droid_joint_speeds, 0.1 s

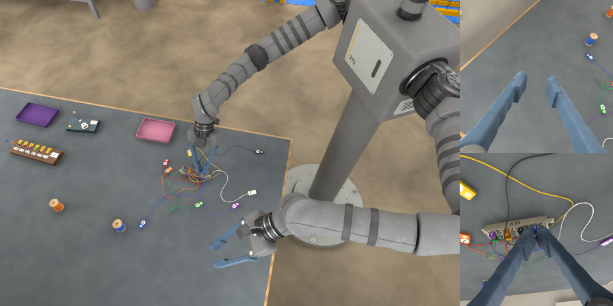R joints 56 9 -52 70 80 -93 13, 664 33 36, 23 38 -90, -85 52 0, 4. L joints 101 64 -111 100 -136 45 39, 701 380 192, 76 -7 -65, -9 -100 -1, 30. Camera 730 610 1016, -16 -52 -84, -95 31 -2

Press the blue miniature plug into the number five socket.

[0.02, 0.00, 0.00, 0.03, 0.03, -0.04, 0.04, 0.93, 0.00, 0.00, 0.00, 0.00, 0.00, 0.00, 0.00, 0.76]
